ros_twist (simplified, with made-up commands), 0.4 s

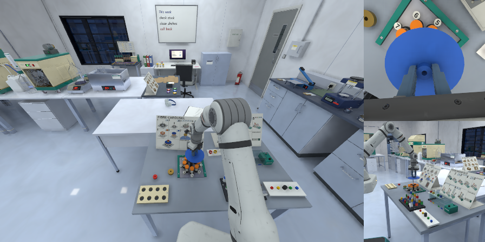R 553 241 169, -1 -1 -100, 89 -45 0, 25. Base. Camera 7 175 857, 77 22 -60, 28 -96 0

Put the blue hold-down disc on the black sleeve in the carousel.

twist: {linear: {x: -0.012, y: 0.032, z: -0.047}, angular: {x: 0.00, y: 0.00, z: 0.00}}
gripper: {position: 0.016}
cmd_vel: {linear: {x: 0.000, y: 0.000}, angular: {z: 0.000}}
